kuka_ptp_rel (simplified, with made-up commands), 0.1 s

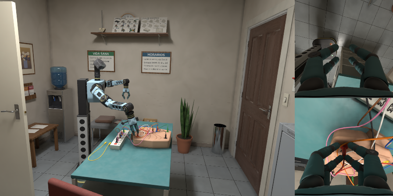R joints 52 61 -9 28 54 -84 -147, 450 -701 115, 28 4 -96, -16 99 0, 17, tips 18 -16 131, 19 17 131, -19 8 130, -19 -8 130. L joints 61 78 -52 128 87 -105 -133, 372 318 207, 0 10 -100, 100 -1 0, 24, tips 19 20 131, 19 -20 131, -19 -20 131, -19 21 132. Torso joints 726. Base. Camera 372 -2173 693, 11 98 -19, 99 -11 2

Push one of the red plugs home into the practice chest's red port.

R: PTP_REL {A1 1.76, A2 -0.53, A3 -0.57, A4 -2.61, A5 -0.66, A6 1.08, A7 -1.31}
L: PTP_REL {A1 0.05, A2 -0.19, A3 -0.02, A4 -0.08, A5 -0.05, A6 -0.13, A7 0.06}
